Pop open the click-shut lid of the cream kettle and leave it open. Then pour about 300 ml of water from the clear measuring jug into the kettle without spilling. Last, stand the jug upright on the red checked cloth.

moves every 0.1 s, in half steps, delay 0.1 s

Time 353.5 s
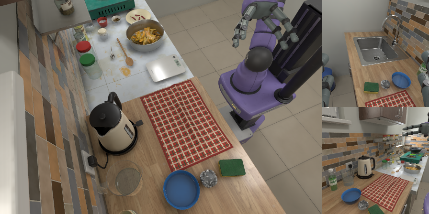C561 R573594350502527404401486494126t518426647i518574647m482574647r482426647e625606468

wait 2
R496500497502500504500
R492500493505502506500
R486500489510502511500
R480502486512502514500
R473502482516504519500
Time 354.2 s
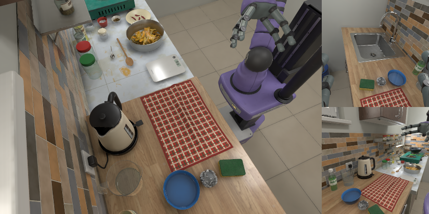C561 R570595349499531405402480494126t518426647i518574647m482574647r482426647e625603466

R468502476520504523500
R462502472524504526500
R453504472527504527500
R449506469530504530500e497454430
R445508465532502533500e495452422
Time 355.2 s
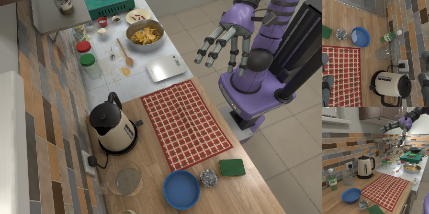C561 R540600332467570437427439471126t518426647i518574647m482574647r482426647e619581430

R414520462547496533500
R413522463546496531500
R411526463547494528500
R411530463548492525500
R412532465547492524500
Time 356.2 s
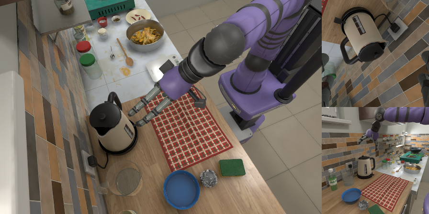C561 R492617315436577499460465415126t518426647i518574647m482574647r482426647e592582376

R435538485534494510500e448538448
R441538489529496508500e455536453
R450534489526496507500e460536459
R456532492523496506500e465534466
R462528496520496504500e471530472
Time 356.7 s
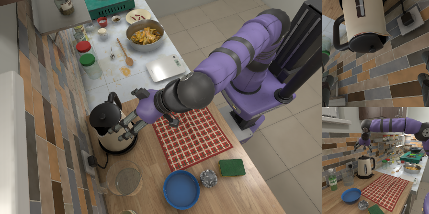C561 R474628312429568519467491406126t518426647i518574647m482574647r482426647e576595359

R471522496515498504500e476524478
R479516497511498504500e481518485
R486512498508498503500e488512490
R493506499
hold
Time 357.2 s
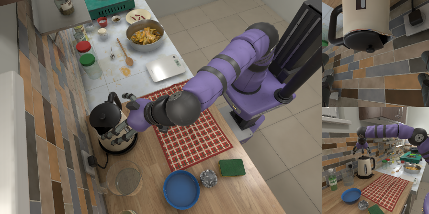C561 R469632311427564524469500405126t518426647i518574647m482574647r482426647e572599355

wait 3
R499500503t500504500i500496500m500496500r500504500
R495502504t500509500i500491500m500491500r500509500
R489506505t500512500i500489500m500489500r500511500
R486508507t500510500i500489500m500489500r500511500
R483510511t500507500i500489500m500489500r500511500
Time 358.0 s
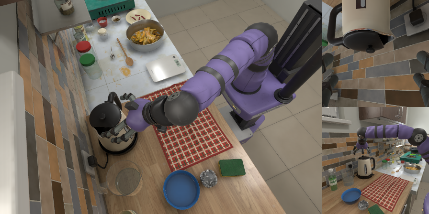C561 R467633312427564524469500405110t518437647i518563647m482563647r482437647e571600355

R481508511t500505500i500489500m500489500r500511500
R482510509t500505500i500489500m500489500r500511500
R482510509t500506500i500489500m500489500r500511500
R483510511t500507500i500489500m500489500r500511500
R483510511t500508500i500489500m500489500r500511500
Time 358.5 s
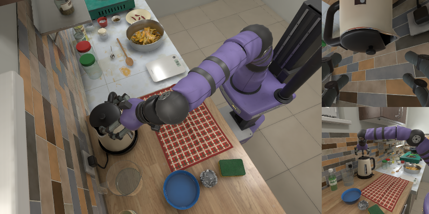C561 R462636314427564524469500405087t518446647i518548647m482548647r482452647e569601356

R482510509t500509500i500489500m500489500r500511500
R482510509t500509500i500488500m500488500r500512500
R483510511t500509500i500489500m500489500r500511500
R483508511t500509500i500494500m500494500r500506500
R482508509t500512500i500496500m500495500r500504500
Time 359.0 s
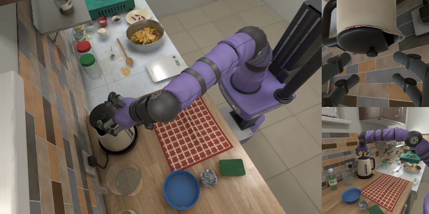C561 R457639317427564524469500405054t518461647i518530647m482530647r482470647e565603356

R482510509t500501499i500497499m500497499r500503499
R482510509t500509498i500484496m500484496r500516496
R483510511t500503500i500499500m500499500r500501500
R483510511t500504501
R484510508t500502501
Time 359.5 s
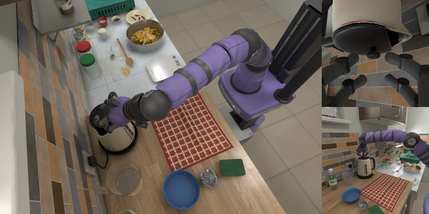C561 R452642320427564524469500405035t518471646i518522646m482522646r482478646e562605357

R487510504t500502500
R487510504
R489508505m500501500
R489508505
R493506504
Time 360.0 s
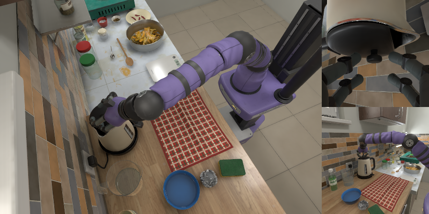C561 R448645321427564524469500405038t518473647i518527647m482527647r482473647e560607356

R496504502
R498502501
hold
hold
hold
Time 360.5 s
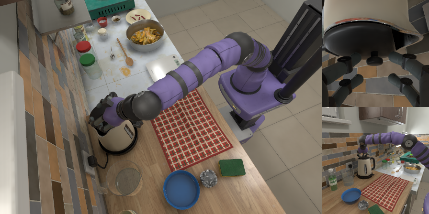C561 R447645321427564524469500405038t518473647i518527647m482527647r482473647e559608356

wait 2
Rt500505500i500494500m500494500r500506500
hold
Rt500505500i500494500m500494500r500506500
Rt500505500i500494500m500494500r500506500
Rt500505500i500494500m500494500r500506500
Rt500505500i500494500m500494500r500506500
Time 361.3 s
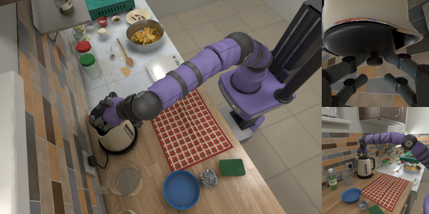C561 R447645321427564524469500405021t518481647i518518647m482518647r482482647e559608356

Rt500505500i500494500m500494500r500506500
Rt500501500i500499500m500494500r500506500
Rm500494499r500506499
Rm500494500r500506500
Ri500499499m500495500r500506500
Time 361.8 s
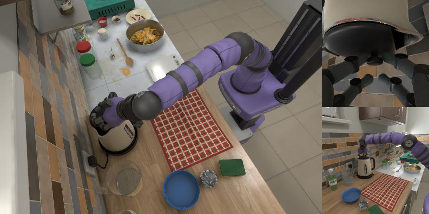C561 R447645321427564524469500405019t518482647i518517648m482510647r482490647e559608356

Rm500495500r500505500
Rt500504499i500494498m500497498r500503498
Rt500508497i500488496m500491495r500508495
Rt500513495i500482493m500486492r500514492
Rt500513495i500482493m500485493r500515493
R500498500498500501500m500486493r500514493
R501496502492500502500
R502494504487500502500i500483493
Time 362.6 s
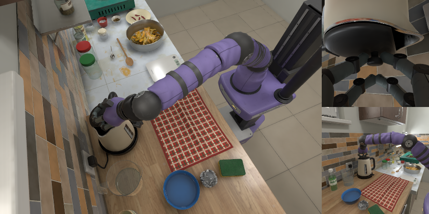C561 R447646321427564523469499405015t518484646i518515647m482506645r482495645e560607357

R501492506484500503500
R502490508479500503500
R501488511473502504500
R502484513469502504500
R501482515467500505500
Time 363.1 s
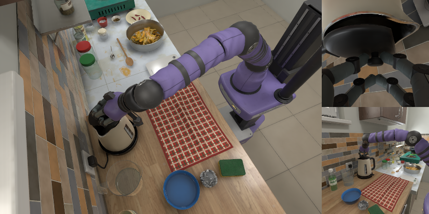C561 R447642323425565512468480407014t517484646i518514647m482506645r482495645e563600364

R502484517465500506500
R503484519465502506500
R501484520465502506500
R502486521465502506500
R502488521465502506500i499483492
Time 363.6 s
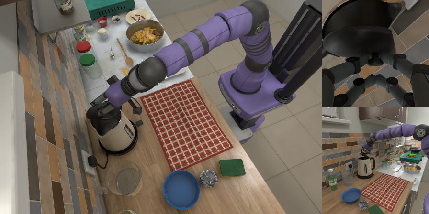C561 R448638328422562493469451419013t517485646i518514647m482506645r482495645e569591375

R502490521467502505500i499483492
R502492521467502505500i499483492
R502492523465502506500i498483492
R502494523465502506500i498483492
R502496523464504504500i498483493
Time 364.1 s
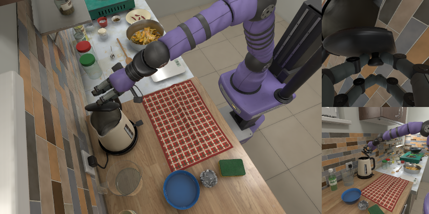C561 R448635333419554478470429436013t517485646i518514647m482506645r482495645e573587382

R502498523466504503500t502510496i498483493
R501500524467504505500i498483492
R501500524466504503500i498483492
R502502523466504503500i498483492
R502504521467502505500i497483492
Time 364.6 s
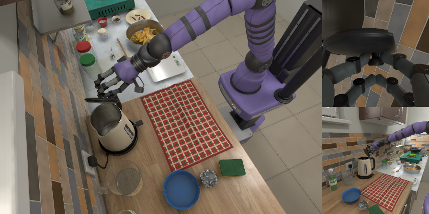C561 R449634340416542465471412463013t517485646i518514647m482506645r482495645e575585392

R502504517469502504500i497483492
R501504515474502502500i497483492
R500504509480502501500i497483492
R500502504487502502500i497483493
Ri497483493
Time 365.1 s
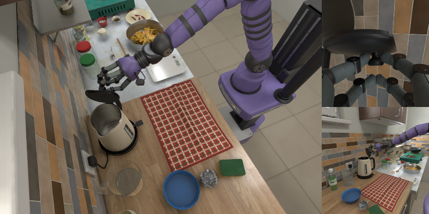C561 R449635345414530458473405487012t518486646i518514646m482506645r482495645e573585403

Ri497483492
Ri497483492
Ri497483492
Rt501505498i498491497m500493497r500507497
Rt500499500i500500501m500499500r500501500
R501500497i500501500m500501500r500499500
Rt500498500i500502500m500501500r500499500
Rt500498500i500502499m500502499r500498499
Rt500497500i500503499m500503499r500497499
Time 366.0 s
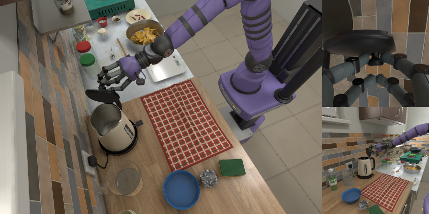C561 R449635345414529458473404489016t517484646i518516647m482508646r482493646e573585403

Rt501490500i500509499m500513500r500487500
Rt501482500i500514499m500520501r500480501
Rt502475500i500516500m500523501r500477501
Rt501472499i500517501m500522501r500478501
Rt501479499i500517500m500520500r500480500
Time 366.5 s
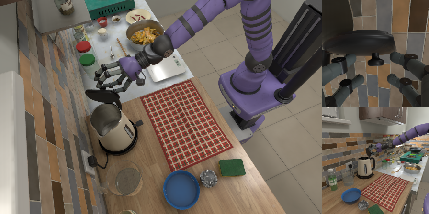C561 R449635345414529458473404489054t519461646i518531646m482529646r482471646e573585403

Rt500487500i500518500m500519500r500481500
Rt500490501i500519500m500519500r500481500
Rt499488501i500519500m500519500r500481500
Rt500485501i500518500m500519500r500481500
Rt500488501i500518500m500518500r500482500
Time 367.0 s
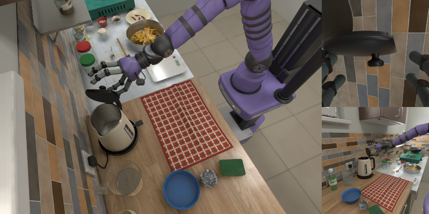C561 R449635345414529458473404489112t518433647i518562647m482562647r482439647e573585403

Rt500493500r500487499
Rt500497500
Ri500501500
hold
hold
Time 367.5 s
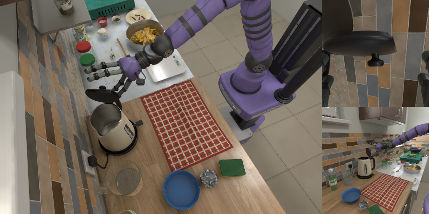C561 R449635345414529458473404489126t519426647i518574647m482574647r482426646e573585403

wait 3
R502498504
R507496505
R517494512
R526490516
R533486522500498500500
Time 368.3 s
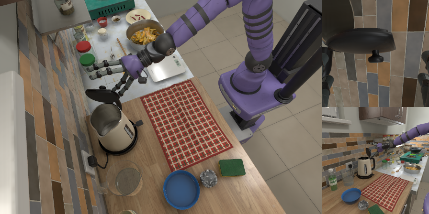C561 R452634347414529458473404489126t519426647i518574647m482574647r482426646e575584404

R538486524
R543488519505496502500
R546492507511494504500
R547496495516490506500
R548500481522486505500
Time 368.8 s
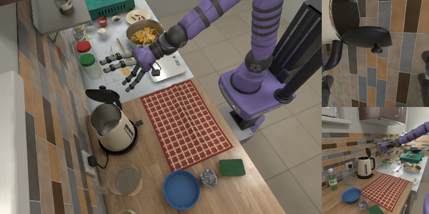C561 R464631351415530456477405481126t519426647i518574647m482574647r482426646e589579406

R547504473526484507500
R547508468529484508500
R543512465529482508500
R539514461529482508500
R531520458529482508500
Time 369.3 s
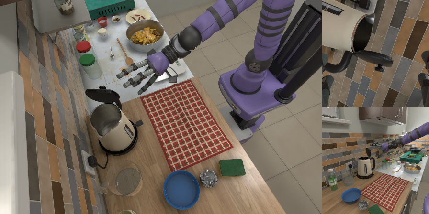C561 R477634342420536451489412453126t519426647i518574647m482574647r482426646e597578402

R525526455529482508500
R518530451529482508500
R516534450530482507500
R514534451530482507500
R514534451529482508500
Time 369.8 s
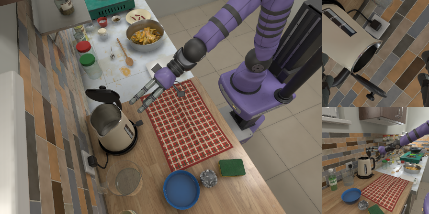C561 R482642330425543449504427432126t519426647i518574647m482574647r482426646e594578400

R515536448529482508500
R515534448529482510500
R515534448529482510500
R516534450529484508500
R515534448530482507500
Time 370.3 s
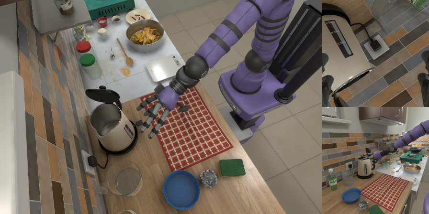C561 R486652316430550450522448417126t519426647i518574647m482574647r482426646e590580391

R517534447531482509500
R516534450529482510500
R517532449529482508500
R514534451529484508500
R513534449529482508500
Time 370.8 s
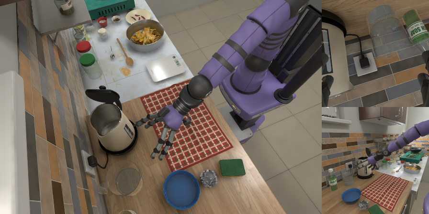C561 R491662301434559454542478412126t519426647i518574647m482574647r482426646e591584372

R515532453526484507500
R510528462523486506500
R511522468519488506500
R506514477513492505500
R505508487508496503500
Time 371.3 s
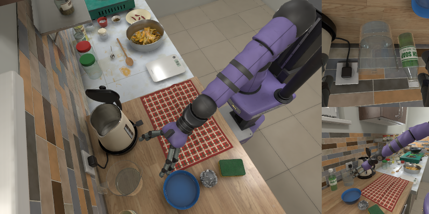C561 R493669292435564458553498415126t519426647i518574647m482574647r482426646e592588362

hold
hold
hold
hold
R491504495
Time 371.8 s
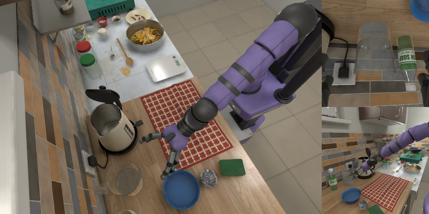C561 R494670291435564459554500416126t519426647i518574647m482574647r482426646e593589360

R480508490
R466514481
R456518473
R447522468
R442524468
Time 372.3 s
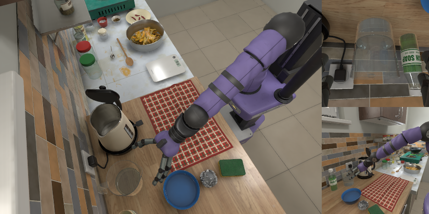C561 R484674285435565459553500415126t519426647i518574647m482574647r482426646e583595354

R445522469
R450520471
R458516474
R465514479
R473512482
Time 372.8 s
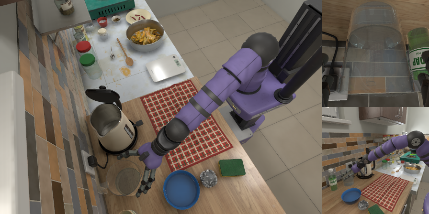C561 R471680277435565459554500416126t519426647i518574647m482574647r482426646e571605349

R476510487
R484506490
R490504494
R494500496
R497500499
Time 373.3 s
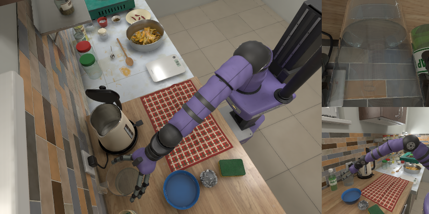C561 R467682274435564459554500416126t519426647i518574647m482574647r482425646e568608347

Rr500501501
hold
Rt500503500i500497500r500502501
Rt500509500i500492500r500502501
Rt500512500i500489500
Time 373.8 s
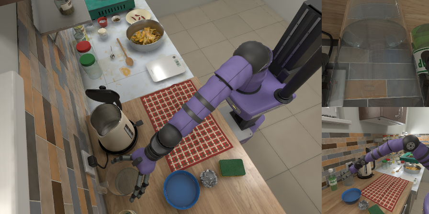C561 R467681274435564459554500416124t519430647i518570647m482574647r482425646e568608347

Rt500510499i500490499
Rt500508499i500490499
Rt500502500i500490499
Rt500507503i500482502m500477505r500524506
Rt500523503i500461500m500453505r500547506
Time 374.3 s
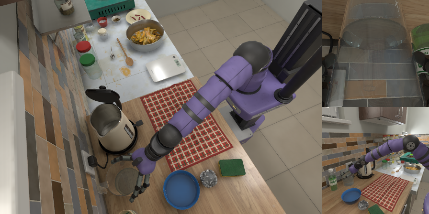C561 R467681274435564459554500416105t519438647i518560646m482571648r482427647e568608347

Rt500538501i500443493m500439500r500564501
Ri500443492m500448500r500557501
Rt500537499i500443491m500451500r500552501
hold
Rt500537498
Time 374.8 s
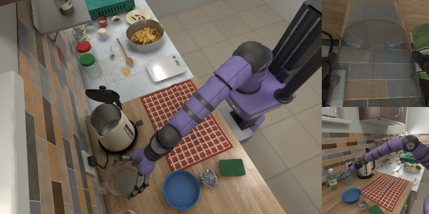C561 R467681274435565459554500416101t518441649i518558647m482562649r482437648e567609347

Ri500442491
R504496503
R504490505
R507478505
R508462507498500501500
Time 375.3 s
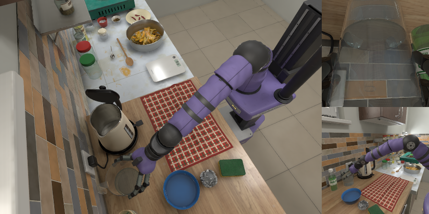C561 R467681275436565460554500416101t518441648i518558647m482562649r482437648e568608348

R513448514
R518436518
R521424521497502499500e532462524
R523418524497504499500e536462524
R522416527496508497500
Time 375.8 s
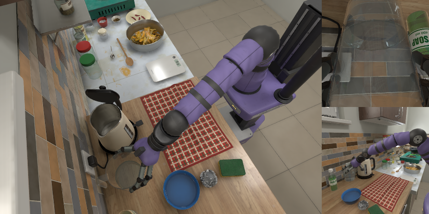C561 R471665279436565459553499415101t518441648i518558647m482562649r482437648e573600353

R519416531496510495500
R512420530492514493500
R505428529491518491500i500441490r500550501
R499438530488522490500
R496444529488526488500
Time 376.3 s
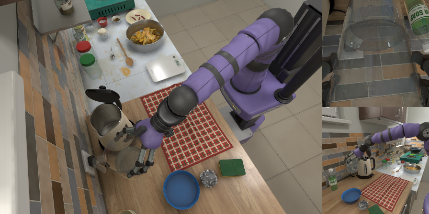C561 R475645287435567464541490409101t518441648i518558647m482562649r482437648e580592360

R490452529487528486500
R485464525484528486500
R479478521484528486500
R477486520487528486500
R473496518487530486500
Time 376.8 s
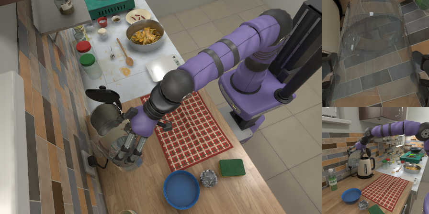C561 R470636295436572473510473404101t518441648i518558647m482562649r482437648e578594359

R469502515485528487500
R469506513485526487500
R469504515483526488500
R473502513479524488500
R476500514477522489500
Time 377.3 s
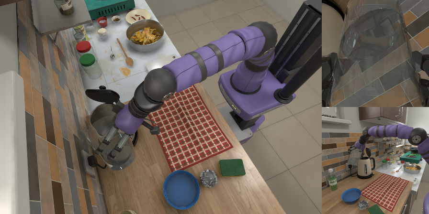C561 R461638298439576477482459411101t518441648i518558647m482562649r482437648e570600356

R478496513475522490500
R480496510476520492500
R481494511474518493500
R483492511474516493500i500441490m500452500r500549501
R486492512477514494500
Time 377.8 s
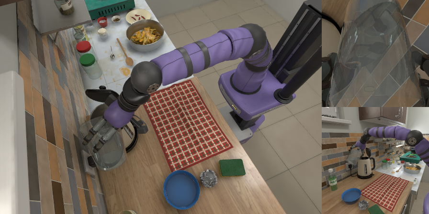C561 R455638301441575471462442428101t518441648i518558647m482562649r482437648e565602358

R488496508482512495500
R492496506488510497500
R495494504490506498500
R501494502
R510492502
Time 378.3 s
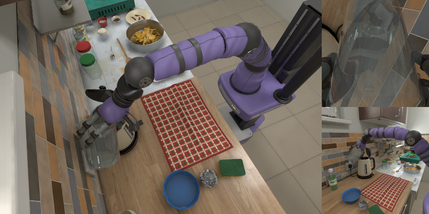C561 R453638302441574468455437437101t518441648i518558647m482562649r482436648e563602360

R504494505
R496496506
R495498504
R499496503
hold
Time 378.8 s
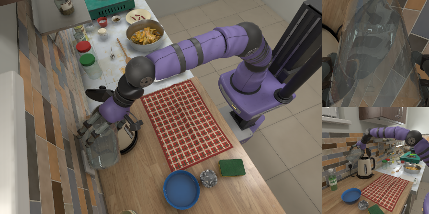C561 R453637303441574468454437438101t518441648i518558647m482562649r482436648e564602360

R504496498497500499500i499440489m499453500
R505496496
R504494498498500501500
R502496499
hold
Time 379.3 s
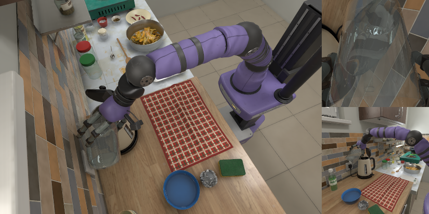C561 R453637302441574468454436438101t518441648i518558647m482562649r482436648e564602360

R503496501
hold
hold
hold
Rr499548501
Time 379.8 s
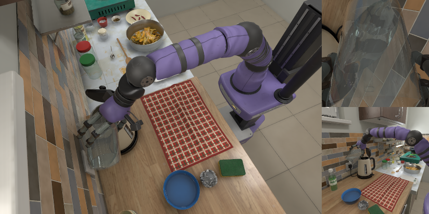C561 R453637302441574468454436438101t518441648i518558647m482562649r482436648e564602360

hold
hold
R501496502
hold
Ri499439489m499454500r499548501
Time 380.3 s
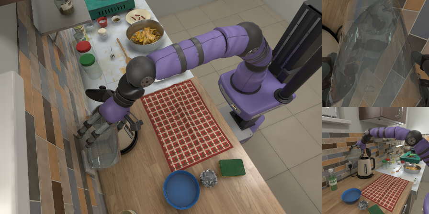C561 R453637302441574468454436438101t518441648i518558647m482562649r482436648e564602360

hold
hold
hold
hold
hold
